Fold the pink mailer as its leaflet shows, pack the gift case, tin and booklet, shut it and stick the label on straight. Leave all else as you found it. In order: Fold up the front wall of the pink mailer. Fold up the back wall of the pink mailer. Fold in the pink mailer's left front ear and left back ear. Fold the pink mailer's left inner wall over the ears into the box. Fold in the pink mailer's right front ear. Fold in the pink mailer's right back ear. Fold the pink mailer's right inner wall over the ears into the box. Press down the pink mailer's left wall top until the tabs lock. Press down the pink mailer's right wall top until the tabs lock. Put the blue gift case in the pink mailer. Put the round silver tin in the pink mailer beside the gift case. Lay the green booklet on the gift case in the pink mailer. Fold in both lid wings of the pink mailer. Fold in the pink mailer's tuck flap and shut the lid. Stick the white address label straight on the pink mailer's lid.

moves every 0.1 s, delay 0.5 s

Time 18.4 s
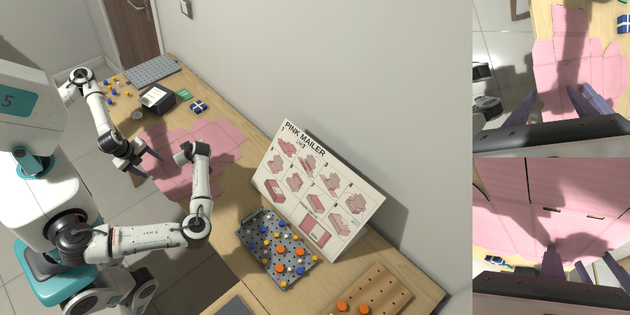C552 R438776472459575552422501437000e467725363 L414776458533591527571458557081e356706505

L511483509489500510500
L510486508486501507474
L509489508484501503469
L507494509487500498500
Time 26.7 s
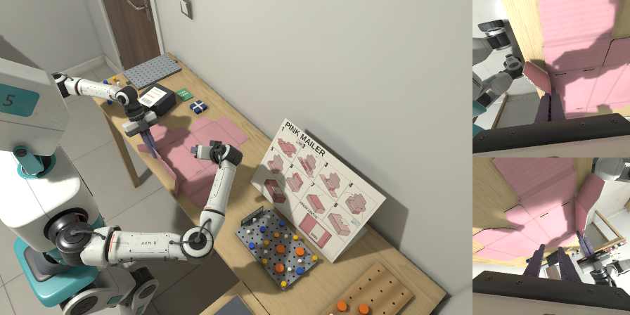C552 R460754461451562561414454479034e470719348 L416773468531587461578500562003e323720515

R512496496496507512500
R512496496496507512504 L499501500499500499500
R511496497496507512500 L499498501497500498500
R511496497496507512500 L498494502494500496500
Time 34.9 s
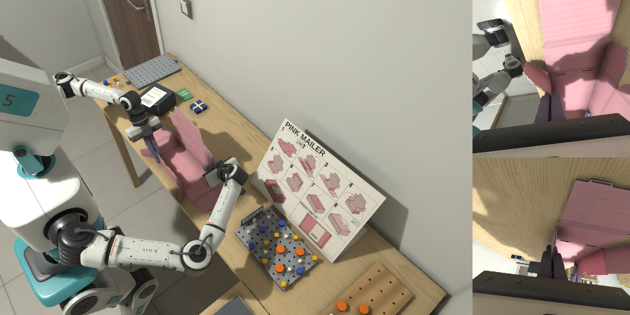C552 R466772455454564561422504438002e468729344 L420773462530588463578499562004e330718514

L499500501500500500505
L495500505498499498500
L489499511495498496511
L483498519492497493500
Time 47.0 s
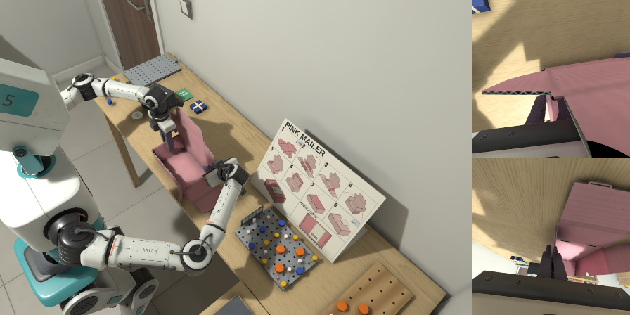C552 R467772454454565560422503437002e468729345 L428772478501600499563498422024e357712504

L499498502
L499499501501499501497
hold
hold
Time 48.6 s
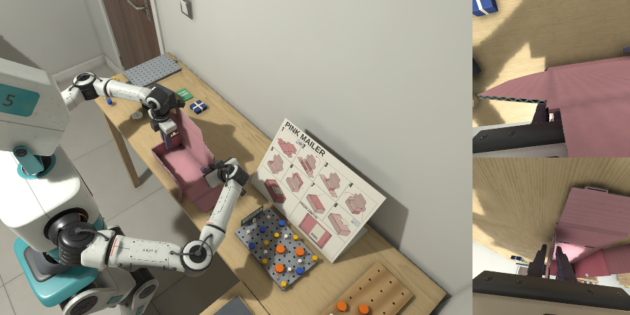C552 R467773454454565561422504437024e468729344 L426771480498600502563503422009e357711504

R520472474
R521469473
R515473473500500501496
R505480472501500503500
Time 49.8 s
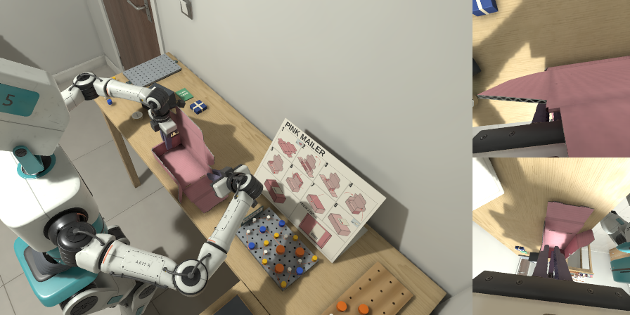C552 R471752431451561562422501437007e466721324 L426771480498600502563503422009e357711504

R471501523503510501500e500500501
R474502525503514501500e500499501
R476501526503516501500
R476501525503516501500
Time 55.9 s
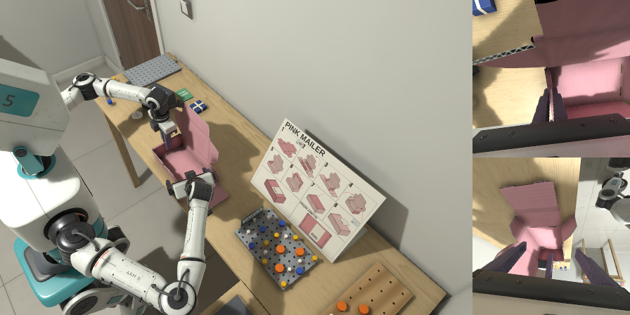C552 R453756430471569567408500460128e462715311 L426771480499600501563502422009e357712504

R514503518501491500500
R505503511502487500500
R497503508502485501490
R489503506502488501500
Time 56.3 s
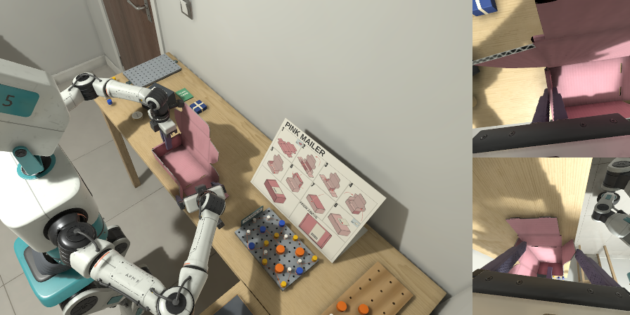C552 R461769425470572563409500458128e461718310 L426771480499600502563502422009e357711504

R482503504501493501490 L502501497501502501500
R482503503500495501490
R490504503499496501460
R499501500500498500463
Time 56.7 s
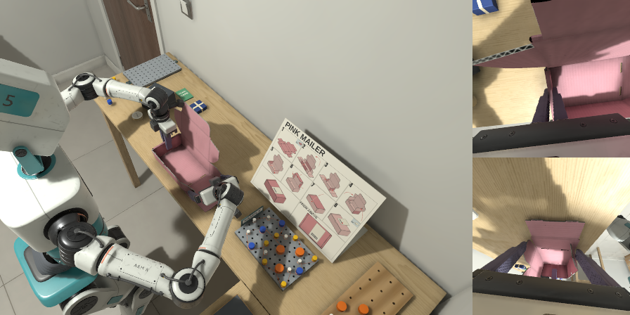C552 R469771432462571560416500446128e466722323 L426771481499600502564502423009e356711505

R500499500500499500500
hold
R500500501500500500487
R497501503501500501500
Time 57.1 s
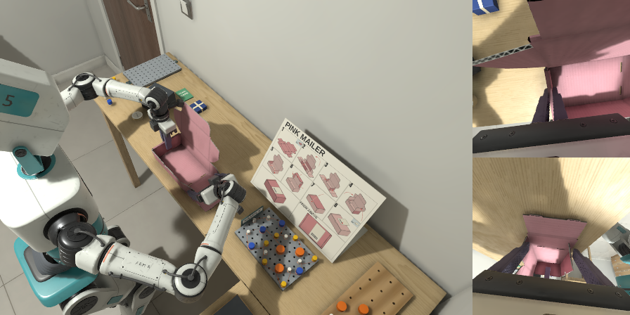C552 R465772434456569557421500438113e466724326 L426771481499600502563502423009e357711504

R493503506503500502492
R489505511503500503500
R487505515503500503500e501503507
R484503520
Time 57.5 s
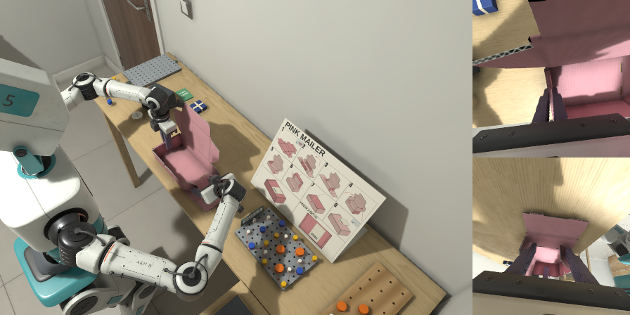C552 R464772434455570556422500437076e467724327 L426771480499600502563502423009e357711504

R482501522
R484501519501501500500
R489500514501501501533
R494501507
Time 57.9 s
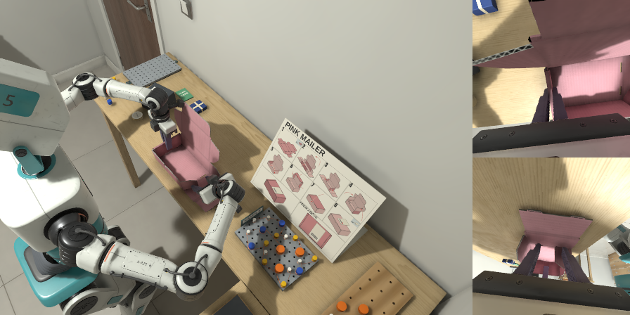C552 R462773436453567558422500437055e467726328 L426771480499600502564502423009e357711504

R498500502500500500500
hold
hold
hold
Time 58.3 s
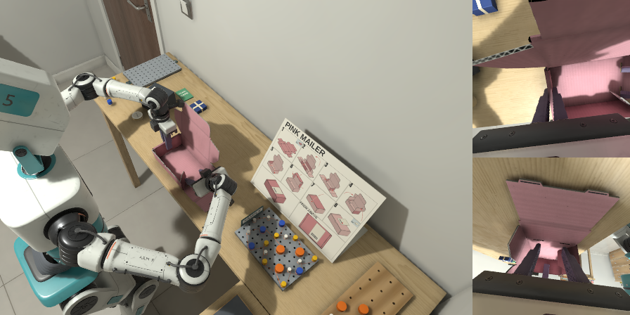C552 R455774445452565559422500437055e468726333 L426771480499600502563502423009e357711504

hold
hold
hold
hold
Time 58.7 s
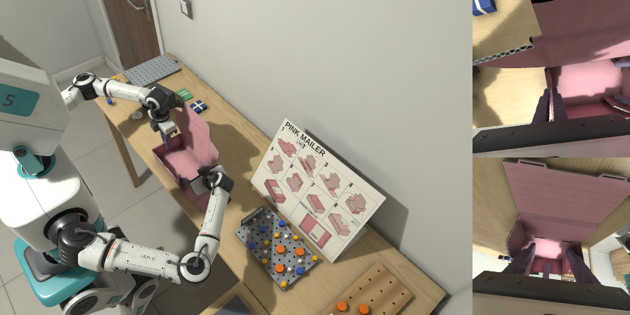C552 R453774447452564559422500437088e468727334 L426771480499600502563502422009e357711504

R500501500500500500484
hold
R501500499500500500460
R502500498500500500460
R504499496500500500460
R513497485500499500460
R522492472500499500473
R526483467 L500501500
R525474468500500500496
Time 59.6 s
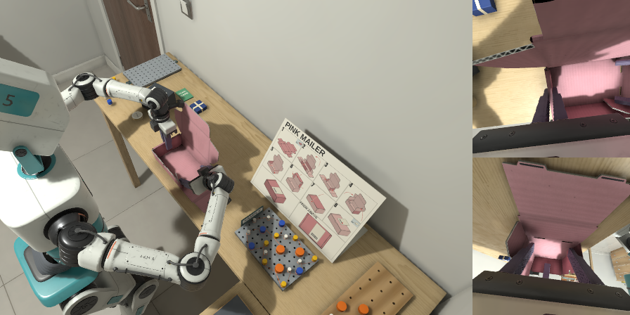C552 R453774447452564560422500437088e468727334 L426771480499600502563502422009e357711504

R523470469
R522471471500500500500
R518478477
R512485484
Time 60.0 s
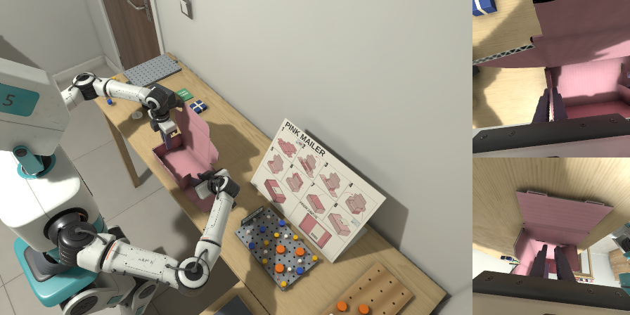C552 R459772440452564559422500437021e467726329 L426771480499600501563502422009e357711504

R506492492
hold
hold
hold
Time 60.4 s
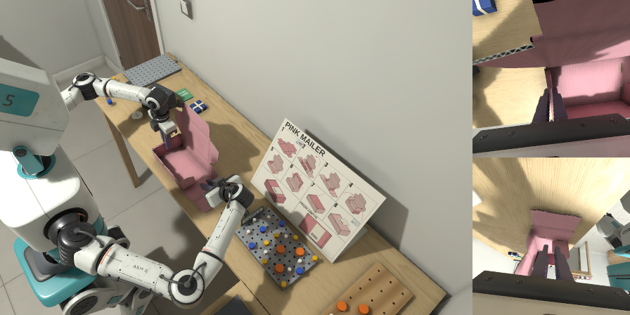C552 R469760426452564560422500437017e465721320 L426771480499600502563502422009e357711504

hold
R504505505500500500537
R508509510
R514515517499500499500
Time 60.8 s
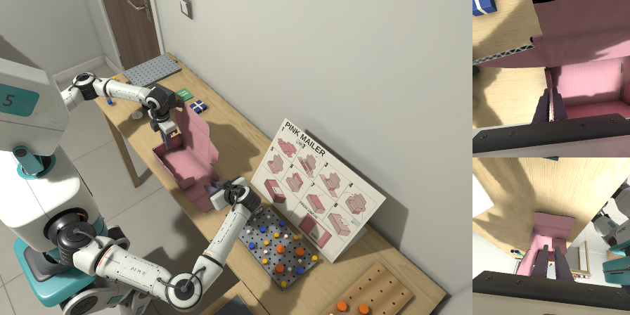C552 R473756421452564560422500437017e465719318 L426771480499600502563502422009e357711504

R518520522498500499500e507504528
R517522525498500499500
R512522526499501498500
R502519525499501498500
R493515522
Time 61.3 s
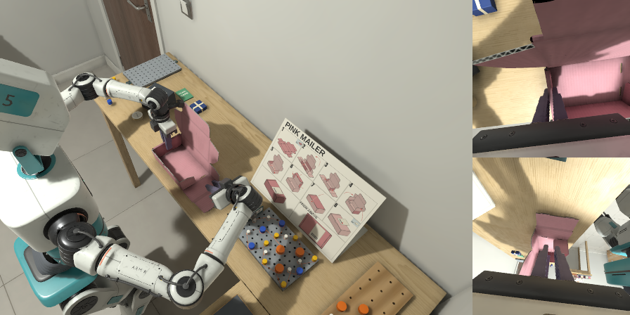C552 R474758424452564560422500437017e465720321 L426771480499600502563502422009e357711504

R487510515
R484507507
R481503497
R478501490
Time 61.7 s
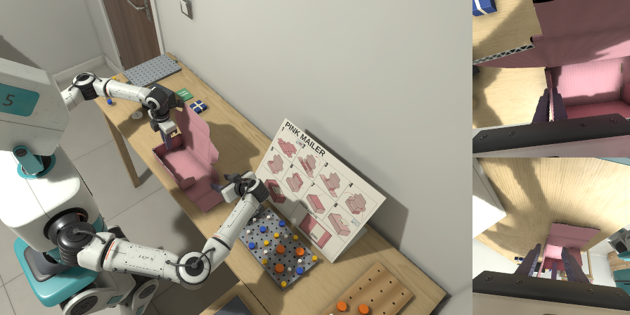C552 R481767434453566558422500437054e468723335 L426771480499600502563502422009e357711504

R476501489
R474502492
R475505500501499502500
R477506508502499503500
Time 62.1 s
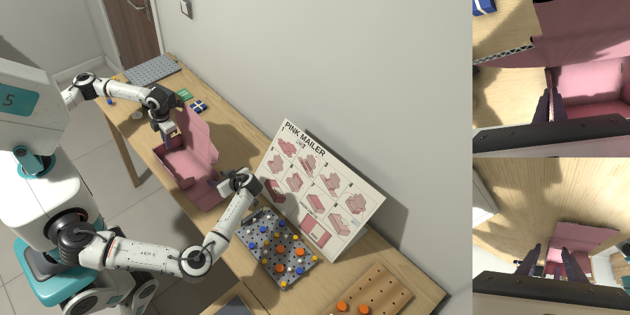C552 R476772441453567558422500437054e469725338 L426771480499600502563502422009e357711504

R478503517
R479501521501500501500
R483501519e503499514
R488501514501500500534
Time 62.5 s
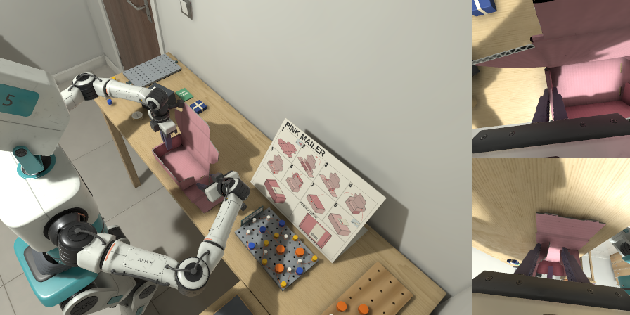C552 R466772437454567558422501438054e467725329 L426771480499600502563502422009e357711504

R495499508501500500500
hold
hold
R501500500500500500500
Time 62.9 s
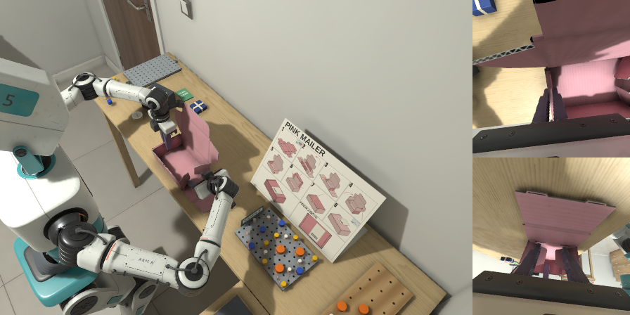C552 R456774443452565559422500438054e467727331 L426771480499600502563502422009e357711504

hold
hold
hold
hold
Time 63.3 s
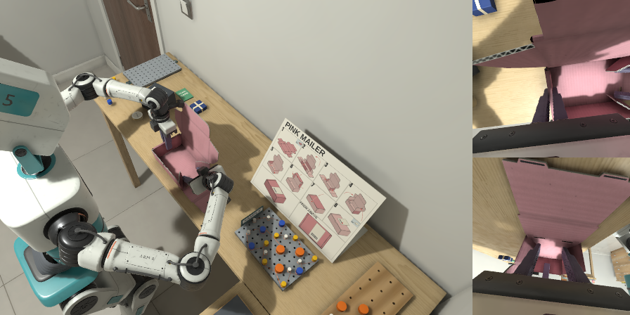C552 R453774447452564560422500437066e468727334 L426771480499600502563502422009e357711504

hold
R501501500500500500490
R501501499500500500490
R501500499500500500490
R501500498
R504499496500500500490
R513497485500500500460
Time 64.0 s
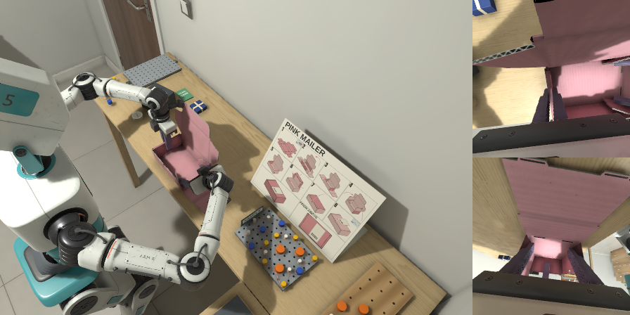C552 R453774447452564560422500437088e468727334 L426771480499600501563502422009e357711504

R523492472500500500460
R526483467500500500460
R524474468500500500465
R523470469
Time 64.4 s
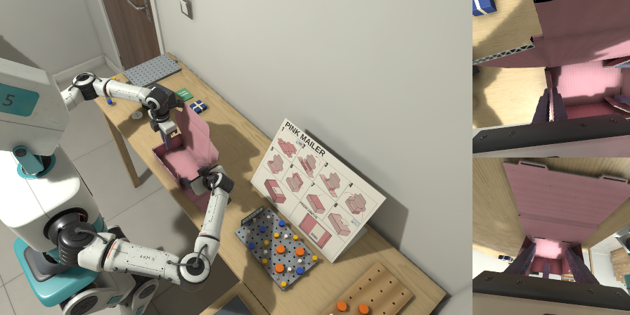C552 R453774447452564560422500437077e467727333 L426771480499600501563502422009e357711504

R522471470499499500489
R518478477
R512485484
R506492492
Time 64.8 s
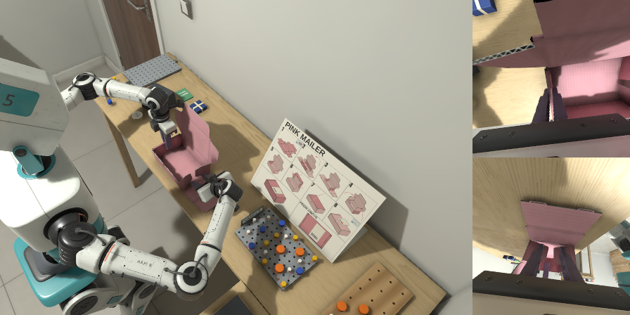C552 R462770436452564560422500438037e466725326 L426771480499600501563502422009e357711504

hold
hold
hold
hold
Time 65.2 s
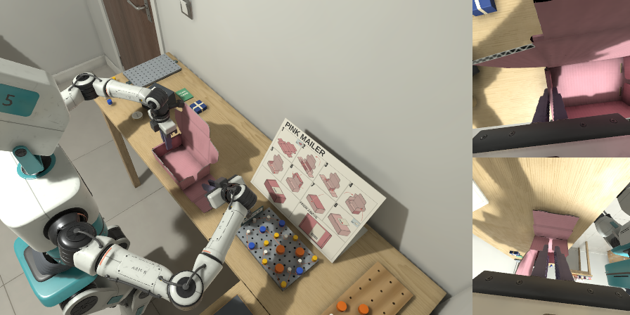C552 R471758424452565560422500437016e465720319 L426771480499600502563502422009e357711504

hold
R501500499502498498500
R502499498504495495500
R502498498505492492500
R503497497506490489500
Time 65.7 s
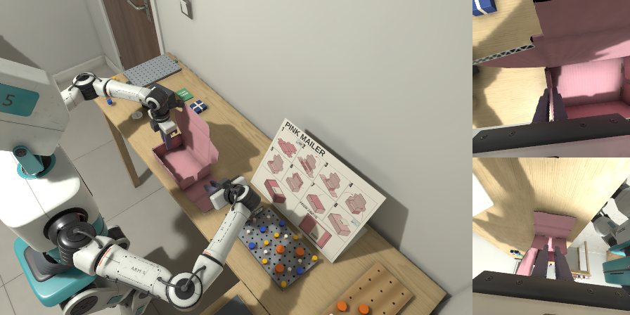C552 R472756422452565559422500437016e465719319 L426771480499600502563502422009e357711504

R504496497507488488500
R504496496507488489500
R503497497506488489500
R503497497506488489500
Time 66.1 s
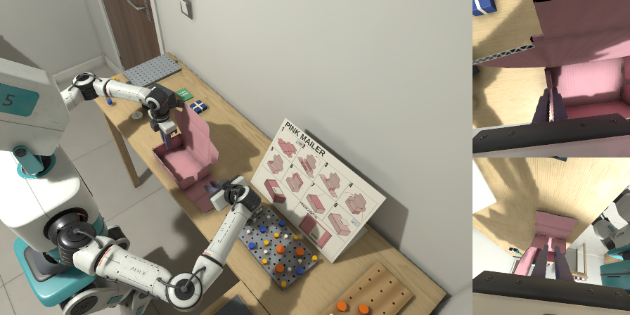C552 R473755421452565559427509432016e465719318 L426771480499600502563502422009e357711504

R503497497507488489500
R504497496507488489497
R504497496506488489500e500495499
R504496497506488489500
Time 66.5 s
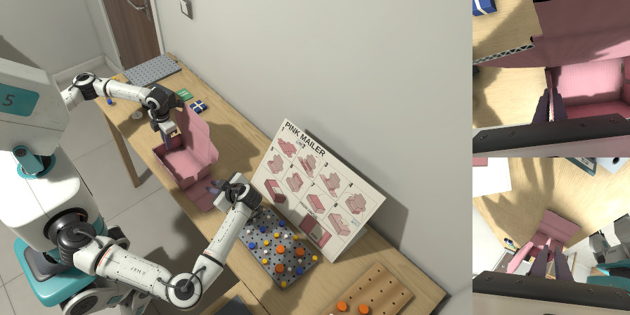C552 R474754420453567558442526423016e465719319 L426771480499600501563502422009e357711504

R504497496506488489500
R504497496506488489500
R503497497506488490500
R503497497506487490500 L499501500501500501500
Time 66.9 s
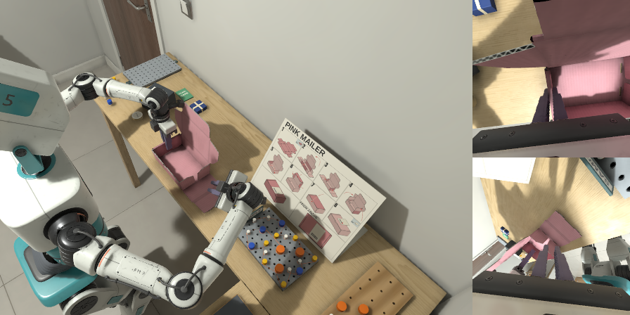C552 R476752418455569556463542417016e465719319 L426771480499600502563502422009e357711504

R504497497506487489500 L499501501499500499500
R503496497506488489500 L499500502496500497500
R503496497506487490500 L498500502493500494500
R503497496506487490500 L498499503490500492500
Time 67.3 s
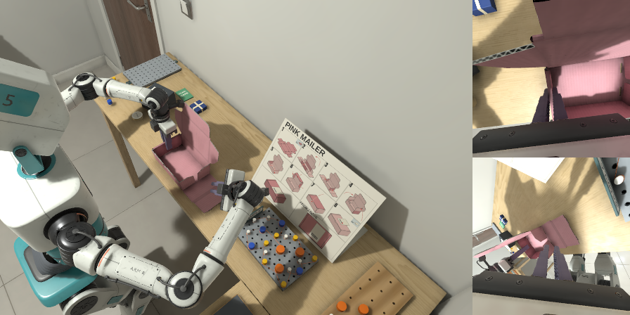C552 R477750416456572554490556418013e465717319 L426771480499600502563502422009e357711504

R503497497506487490500 L498499503489500491500
R503497496506487490500 L498499503489500491500
R504497497506487490500 L499500502491500492500
R504500497505488491500 L499500501494500495500
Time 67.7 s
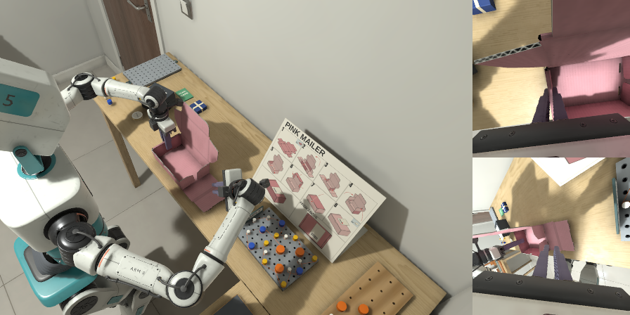C552 R479749415458574553513562423013e465717320 L426771481502600497563496422009e355712506

R501519499503493494500 L499500500497500498500
R497536502
R488529514 L501500500
R480512524500500500513 L501500499502500501500
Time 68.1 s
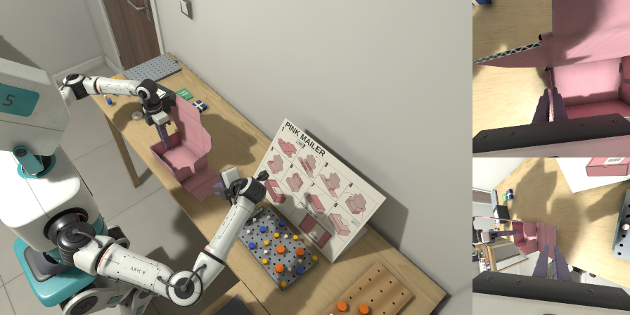C552 R480748413459576551538565434013e466717320 L425771482515597481561476425009e344717511

R483501520501500501500 L501500499507500505500
R491497511501500501527 L503500497511500509500
R492500511501500501500e502498505 L504500495513500511500
R486502517500500500522 L503500496513500510500
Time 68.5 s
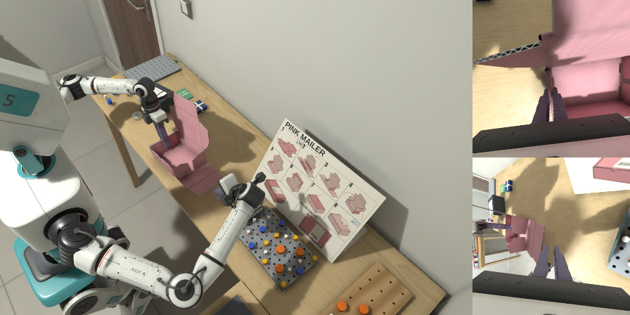C552 R480757414460577550548564440013e465720319 L425771482518596478560471425009e340718512

R479501526498500498500 L501500498509500507500
R473500533496500496500 L500500499505500504500
R472505535495500496500
R474512532495500496483
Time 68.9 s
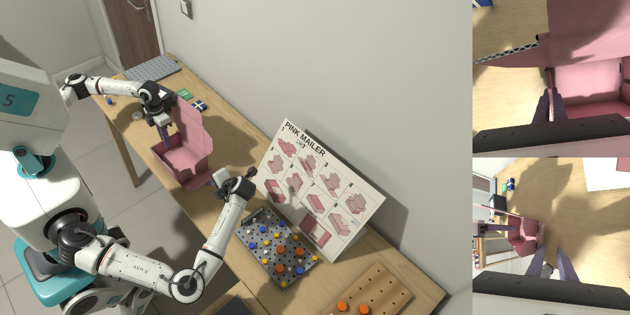C552 R473758422459576551547565441040e466721323 L426771481506599492563490423009e350714508

R480512524496500497500
R486509516496500497485
R492508509493500494500 L501500499
R498511503488500491491
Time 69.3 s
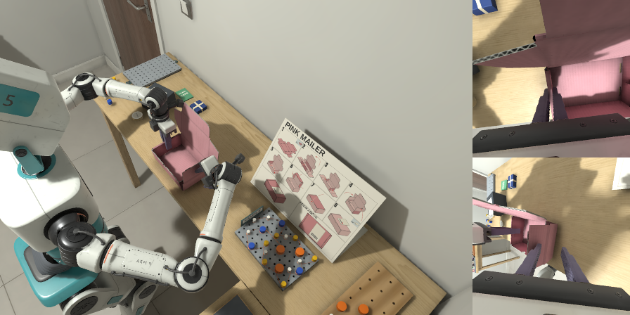C552 R462759436462580547550560438052e469721334 L426771480499600501563501422009e356712505

R500513500487500490500
R500513499487500489494
R501515499486500489500
R501516499486500489493
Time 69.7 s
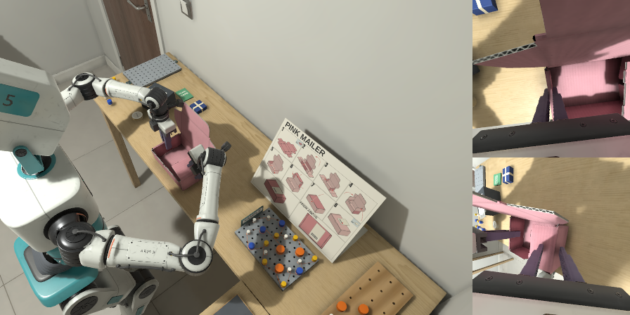C552 R456763444467585542553553434035e469721341 L426771480499600501563501422009e356712505

R499517500486500490500
R499516501487500490493
R499515500488500490500
R499513501490500492490
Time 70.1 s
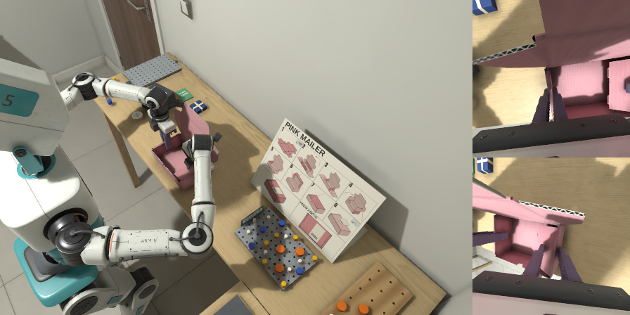C552 R456766444481595524560531426032e470717352 L426771480500600501563501422009e356712505

R501506499495500497490
R502501497499500500490
R502499496500500501490
R502498496499500500491
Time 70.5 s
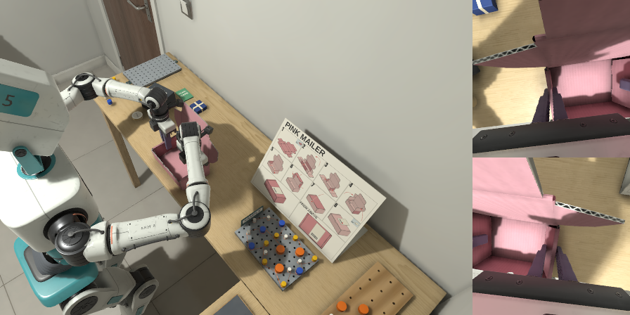C552 R456771443498600504563504422024e468713365 L426771481499600501563501422009e356712505

R501498497498500500492
hold
hold
R500500499499500499494
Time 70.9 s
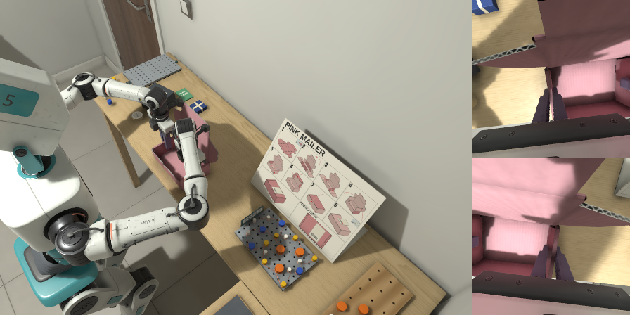C552 R457771443502600498563497422017e467711370 L426771481500600501563501422009e356712505

R500500499499500499494
L501500499501500501500
hold
hold
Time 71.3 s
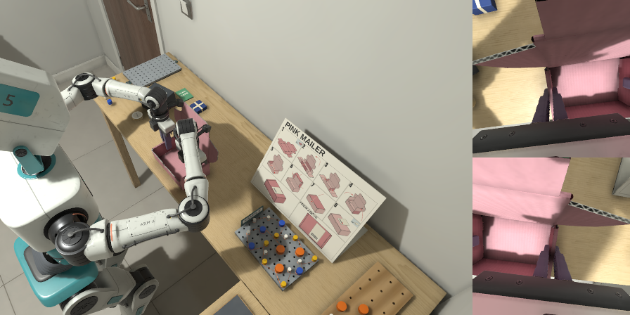C552 R458771442502600498562498422012e467711369 L426771480500600500563500422009e356712505

R499507500 L500500499501500501513
R499513500
R500507500
R500502499
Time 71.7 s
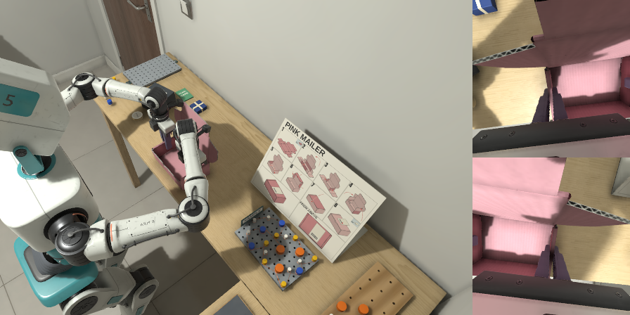C552 R458771442502600498562497422008e467711369 L426771481500600501563501422009e356712505

R500501499
L500498501
L499488501499500499500
L499477502
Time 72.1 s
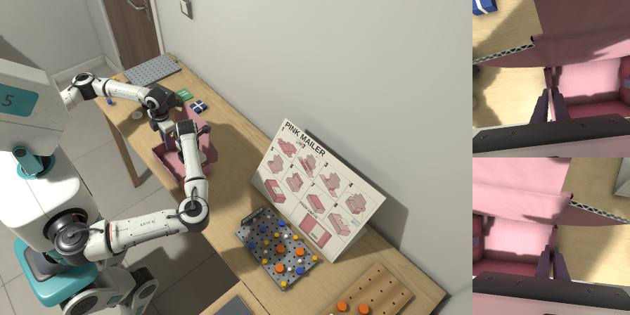C552 R458771442502600499562498422009e467712369 L426771480500600501563501422022e356712505

L499471502
L499472501
L496483504
L494495508
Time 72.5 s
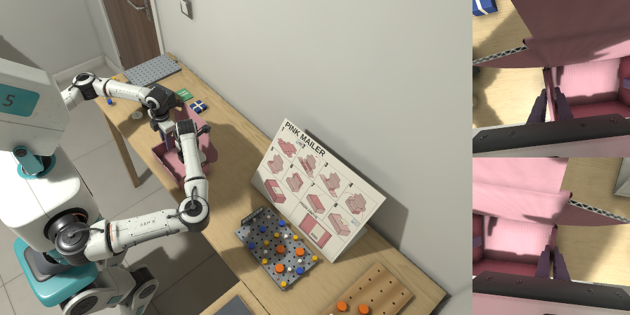C552 R457771442502600499562498422008e467712369 L426770480499600501563501422022e356711505

L495504507
L498510503
L500513501
L500514500
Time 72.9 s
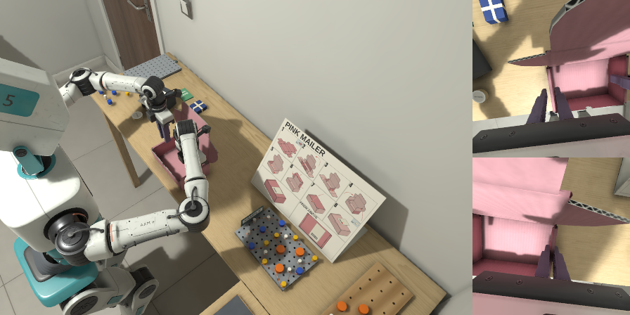C552 R457771442502600499562498422008e467712369 L426759481500600500563500422022e356706505

L500514500
L499518500
L499522501
L499526501500500502500
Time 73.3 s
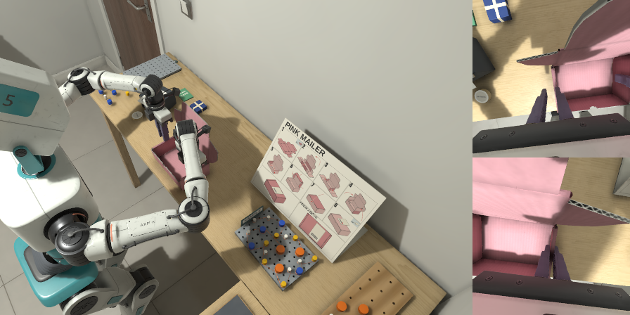C552 R457771442502600499562498422008e467712369 L424761483500600500563500422022e354707506

hold
L498526502
hold
hold
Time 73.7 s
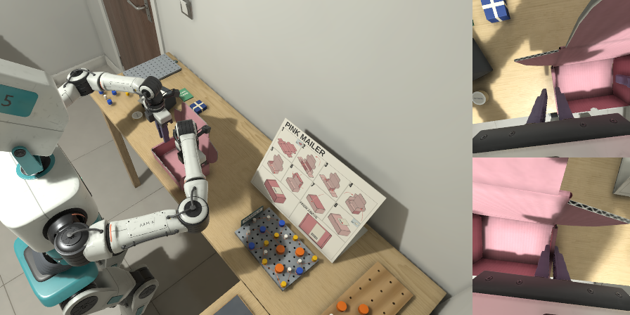C552 R457771442502600499562498422008e467712369 L424762483502600500563499422021e353708507

hold
hold
R501501500498499499514 L498518502
L498511502
